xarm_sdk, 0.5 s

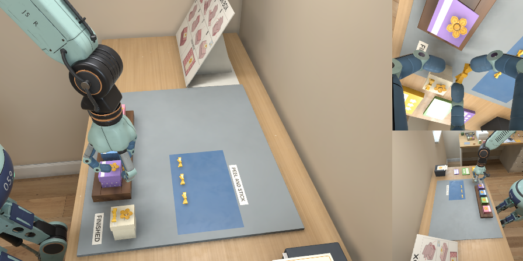R 382 -145 109, 2 -2 -100, 100 -7 2, 36, tips 0 -25 132, 23 13 132, -23 13 132. Base. Camera 442 -677 673, 15 74 -66, 98 -20 1
arm.set_servo_cartesian([381.6, -144.6, 108.9, 178.7, 1.0, 85.8])
arm.set_gripper_position(214)
arm.move_thumb(0.0, -25.2, 131.9)
arm.move_index(22.9, 12.7, 131.8)
arm.move_middle(-22.7, 13.0, 132.0)
base.move(0.0, 0.0, 0.0)

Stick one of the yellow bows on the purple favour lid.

arm.set_servo_cartesian([323.5, -103.7, 90.6, 179.3, 0.5, 85.3])
arm.set_gripper_position(206)
arm.move_thumb(0.0, -25.4, 131.5)
arm.move_index(21.9, 12.4, 131.5)
arm.move_middle(-22.5, 13.2, 132.4)
base.move(0.1, 0.0, 0.0)
